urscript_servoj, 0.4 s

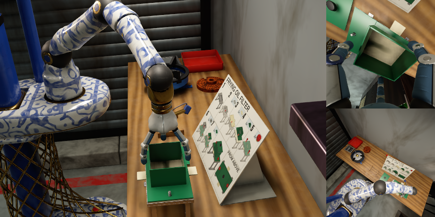R joints 33 50 -29 76 26 62 24, 422 -423 206, 0 3 -100, -1 -100 -3, 135, tips 0 -76 147, 65 38 147, -65 38 147. Torso joints 593. Base. Camera 391 -1473 939, 3 87 -49, 100 -7 -6
servoj([0.5685, 0.8692, -0.5138, 1.3223, 0.4589, 1.0883, 0.4249])
rq_move(13)
set_thumb([0.000, -0.076, 0.147])
set_index([0.065, 0.038, 0.147])
set_middle([-0.065, 0.038, 0.147])
set_torso([0.593])
set_base([0.000, 0.000, 0.0000])

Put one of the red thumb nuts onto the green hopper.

servoj([0.5195, 0.7354, -0.5420, 1.4563, 0.4209, 1.0897, 0.4245])
rq_move(71)
set_thumb([0.000, -0.062, 0.147])
set_index([0.049, 0.028, 0.147])
set_middle([-0.048, 0.028, 0.147])
set_base([0.000, 0.000, 0.0002])
